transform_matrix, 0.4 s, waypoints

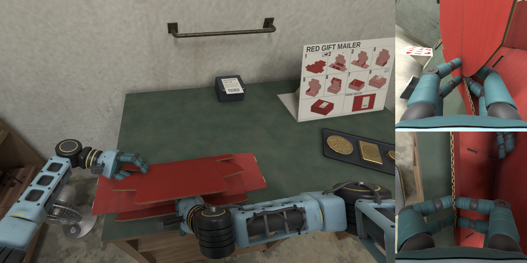R 350 4 35, 56 27 -78, 81 2 59, 0, tips 19 -15 108, 19 -1 103, -19 -1 103, -19 -14 108. L 464 112 58, -23 -94 -26, -62 35 -70, 0, tips 19 8 131, 19 -5 130, -19 -5 129, -19 8 131. Base. Camera 131 -10 592, 66 -9 -75, -14 -99 0
right matrix: -0.179 0.808 0.561 0.350 0.961 0.023 0.274 0.004 0.209 0.588 -0.781 0.035; gripper: 0.000; thumb: 0.019 -0.015 0.108; index: 0.019 -0.001 0.103; middle: -0.019 -0.001 0.103; ring: -0.019 -0.014 0.108
left matrix: -0.749 -0.620 -0.234 0.464 0.000 0.353 -0.936 0.112 0.662 -0.701 -0.265 0.058; gripper: 0.000; thumb: 0.019 0.008 0.131; index: 0.019 -0.005 0.130; middle: -0.019 -0.005 0.129; ring: -0.019 0.008 0.131
base: 0.000 0.000 0.000

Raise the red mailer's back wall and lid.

right matrix: -0.180 0.808 0.561 0.350 0.961 0.023 0.276 0.003 0.210 0.589 -0.780 0.035; thumb: 0.019 -0.009 0.106; index: 0.019 -0.008 0.096; middle: -0.019 -0.008 0.095; ring: -0.019 -0.004 0.103
left matrix: -0.768 -0.596 -0.235 0.462 0.002 0.365 -0.931 0.112 0.641 -0.715 -0.279 0.057; thumb: 0.019 -0.013 0.120; index: 0.019 0.024 0.111; middle: -0.019 0.020 0.114; ring: -0.019 -0.022 0.111
